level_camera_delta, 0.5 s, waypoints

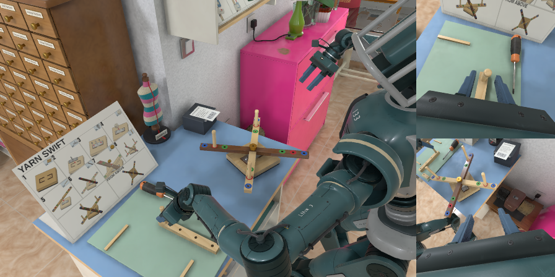R 346 671 1119, -62 77 -15, -24 0 97, 55. L -186 831 640, -56 76 33, 52 0 86, 42. Base. Camera 909, -4 64 77, 100 6 0

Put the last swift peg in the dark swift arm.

L492527505 B500500500
